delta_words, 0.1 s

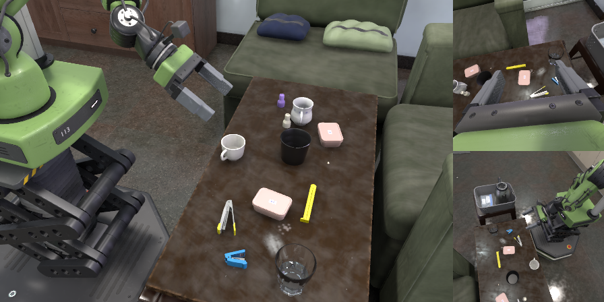R -26 431 639, 77 56 -31, -34 -4 -94, 94. Camera 778, -1 67 75, 100 1 0

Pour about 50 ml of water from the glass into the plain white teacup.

R right 12 down 40 near 37 tipleft 1
